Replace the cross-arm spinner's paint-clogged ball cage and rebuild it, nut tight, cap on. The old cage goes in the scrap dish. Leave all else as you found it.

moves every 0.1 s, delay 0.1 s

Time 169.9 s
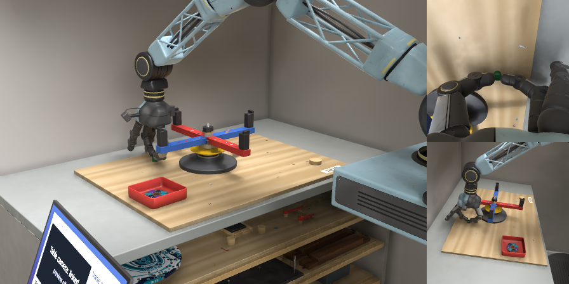C517 R455626647498600503447497585010t500482658i530610668m500515660r470610668e530496581

R500464500t500509496i500496502m500487493r500496502
R501453500t500509495i500496502m500486492r500496502
R504445499500501500500
R510445498500504500500t500510494i500497502m500484491r500497502
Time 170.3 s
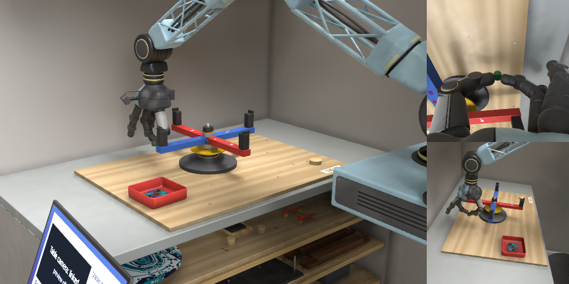C517 R455611647498600503447497585010t500482659i530605671m500515660r470605671e533490579

R518447497500508500500
R527452495499512500500t500511493i500496502m500483490r500496502
R534462494499516499500
R539472493498518499500t500512493i500496502m500482489r500496502
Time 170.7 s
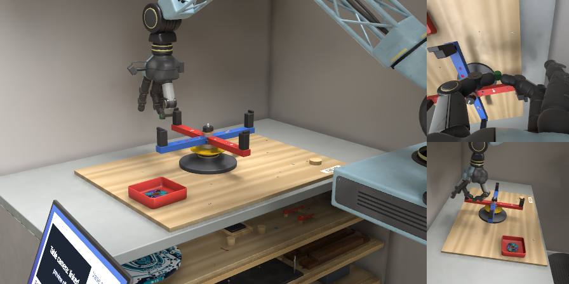C517 R463591646498600503458496591010t500482658i530601673m500515660r470601673e541477573

R541481493498520499500i500496502m500481489r500496502
R542486493498520499500
R543491493499520499500t500513492i500497502r500497502
R541496493499519499500
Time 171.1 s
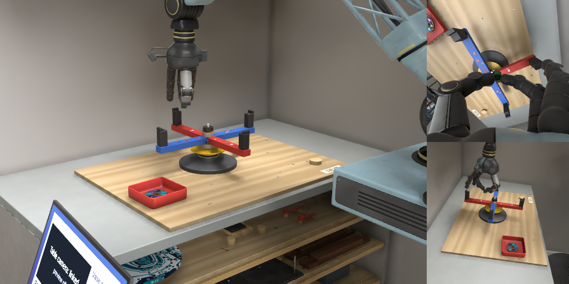C517 R479584643499600501485498599010t500482659i530597675m500515660r470597675e551466567

R538508494499517499500
R532520495498515499500
R520526496499509499500
R508523498
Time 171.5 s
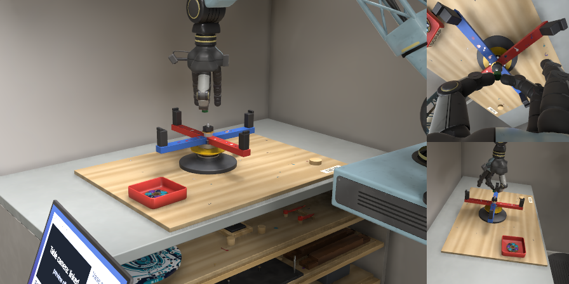C517 R494588641499600500508500600010t500482659i530596676m500515660r470596676e557460564

R501513499500501500500
R500506500
R501500501500500500500
hold
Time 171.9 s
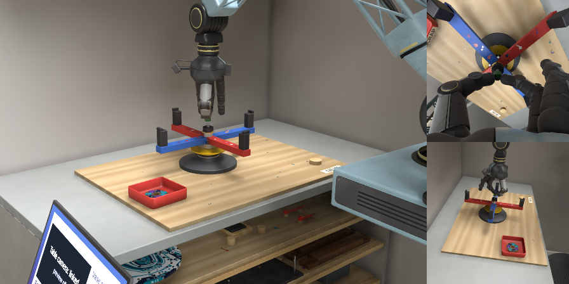C517 R495593641499600500509500600010t500482659i530596676m500515660r470596676e555461565

hold
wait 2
R499501500
R499503501
R500505501
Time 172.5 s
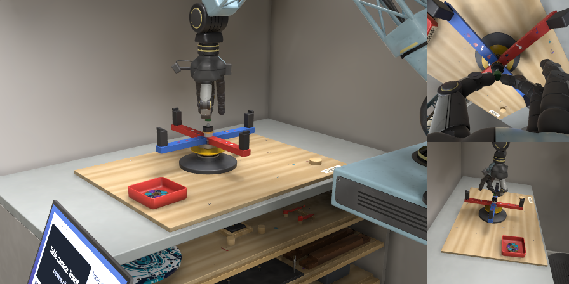C517 R494593641500600500509500600010t500482659i530596676m500515660r470596676e555461565

R500506500
R500508500
R500508500
R501506500
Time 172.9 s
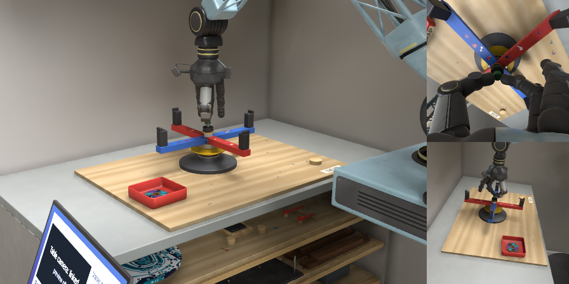C517 R494596641500600500509500600010t500482659i530596676m500515660r470596676e554462565

hold
hold
hold
R500502501t500518489m500473482
R500504501t500521486m500469478
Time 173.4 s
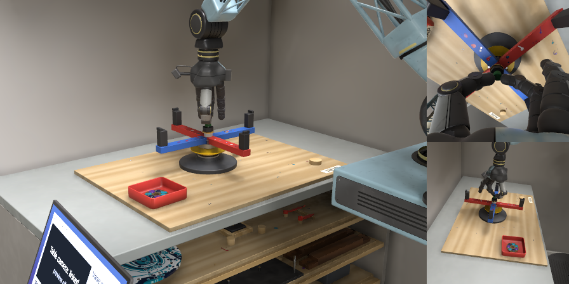C517 R495597641500600500509500600010t500482659i530596676m500515660r470596676e554463566

R500506501t500522485i500499500m500468477r500499500
R500507500
R500509500
R500511501
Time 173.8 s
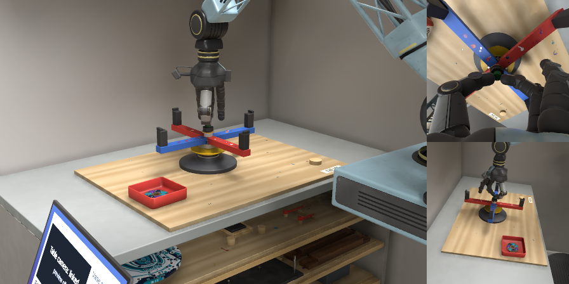C517 R494597641499600500509500600010t500482659i530595676m500515660r470595676e554463566

R500512501
R500514501
R500516501
R500518501
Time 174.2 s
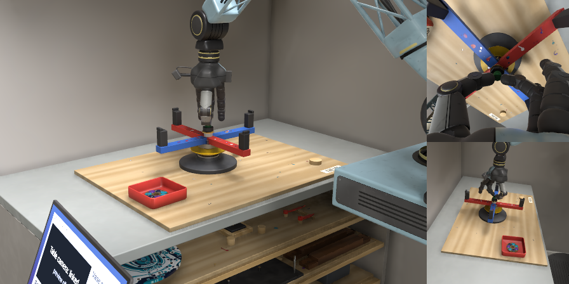C517 R495598641499600500509500600010t500482658i530595676m500515659r470595676e554463566

hold
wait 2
R500511501
R500505501
R500501501
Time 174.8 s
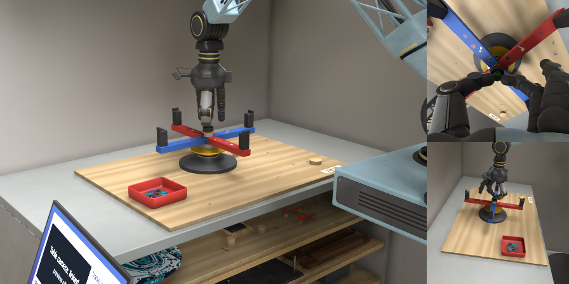C517 R495598641499600500509500600011t500481657i530595676m500515659r470595676e554463566

R500498501
R500498501
hold
hold
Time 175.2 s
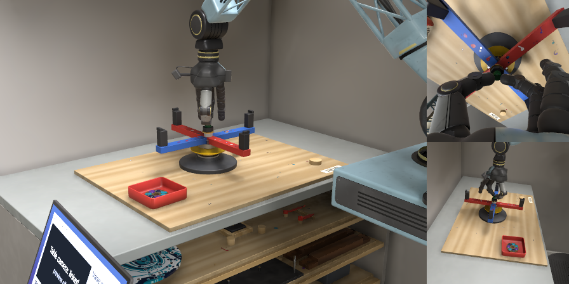C517 R495597641500600500509500600009t500482659i530595676m500514661r470595676e554463566

R500498501
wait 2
Rt500512493m500482490
Rt500500499m500499500
Rt500499500m500501500
R499499500
Rt500499500m500502500
R500499500m500501500
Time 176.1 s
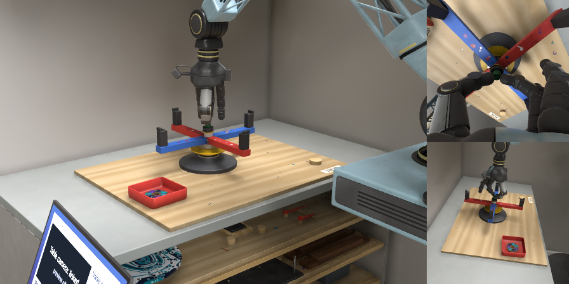C517 R494597641500600500509500600010t500481659i530595676m500514661r470595676e554463566

R501491500t500498499i500514493m500503499r500514493
R501480500t500500499i500520489m500501499r500520489e504494492
R501466499t500497499i500519488m500504500r500519488
R502456497t500494499i500515489m500507500r500514490
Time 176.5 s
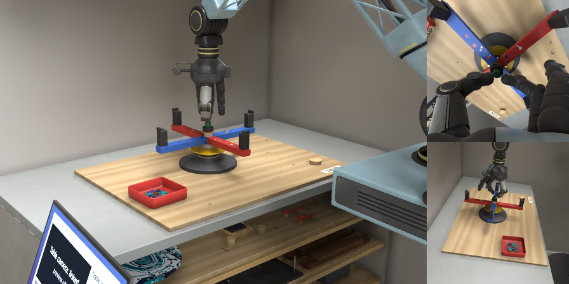C517 R495593641500600500509500600014t500480659i530606671m500517660r470606671e555461565

R508448491t500491500i500511491m500510500r500511491
R515446483t500489500i500508493m500511500r500509493
R522454472t500488501i500505496m500511500
R527466466t500488504m500512504
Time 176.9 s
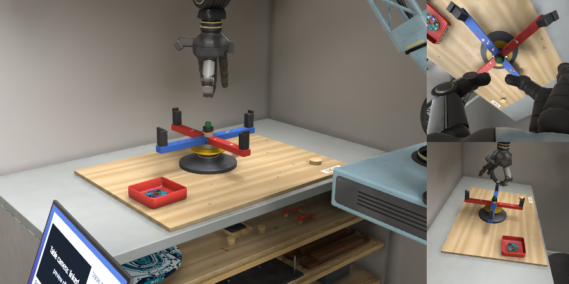C517 R497574638499600501509500600030t500472658i530622659m500526660r470622659e564453558

R525480470t500488509m500512509
R518488478t500488514m500509513
R509495489t500488514m500508512
Rt500489510m500510509
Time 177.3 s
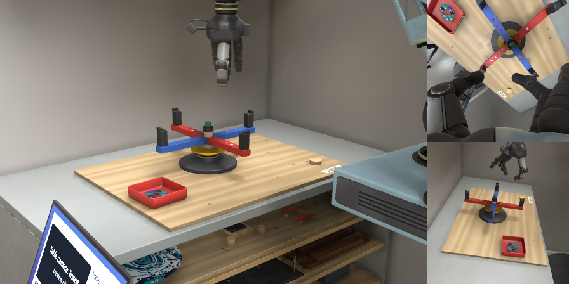C517 R507564626499600501509499600060t500458666i530624657m500541669r470625657e577445548

R500501499t500493504
Rt500497501
hold
hold
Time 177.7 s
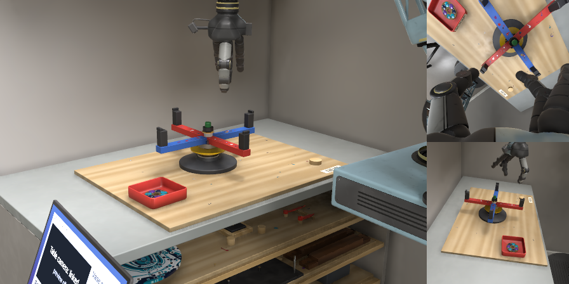C517 R507564625500600500509500600081t500447677i530624657m500550678r470625657e578444548

hold
hold
hold
hold
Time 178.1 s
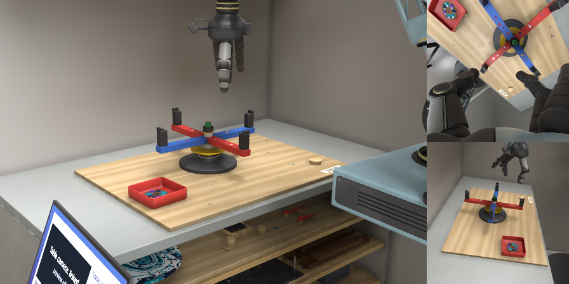C517 R507564625500600500509500600080t500447676i530624657m500551678r470625657e577445548

hold
hold
hold
hold
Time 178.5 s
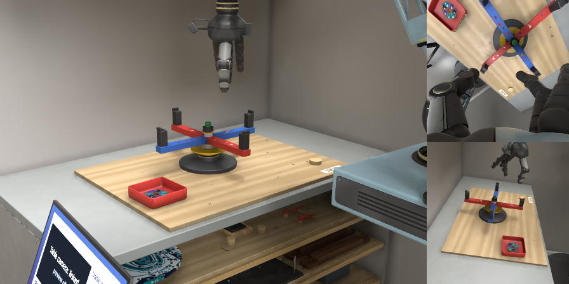C517 R507564625500600500509500600080t500447676i530624657m500551678r470625657e577445548

hold
hold
hold
hold
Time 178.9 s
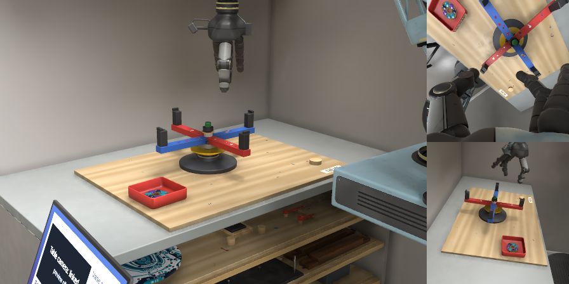C517 R507564625500600500509500600080t500447676i530624657m500551678r470625657e577445548

done
